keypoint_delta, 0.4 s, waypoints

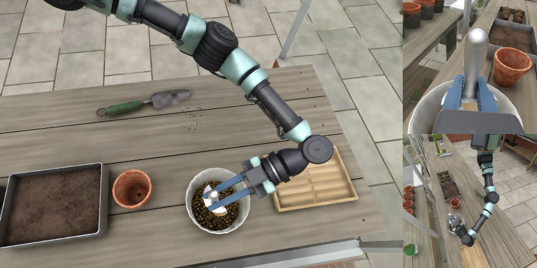R 32 531 95, -85 40 -35, -39 -3 92, 17. Camera 693, 2 90 44, 100 -2 0

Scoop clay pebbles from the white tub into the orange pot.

R515499510493502517507503486
